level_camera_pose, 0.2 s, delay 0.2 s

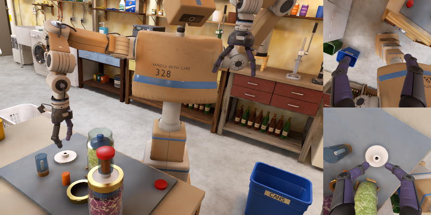R -333 497 767, 0 100 1, 17 -1 99, 37, tips 0 -27 146, 0 27 147. L 294 189 859, 0 100 0, -100 0 2, 126, tips 0 75 146, 0 -74 147. Base. Camera 1429, 4 39 92, 100 -9 0
R417624442500600501517499599037t500500500i500500500 L573547465500600500400500502126t500500500i500500500 B500500500

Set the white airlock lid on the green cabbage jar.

R417626442500600500515500599038 L574547465
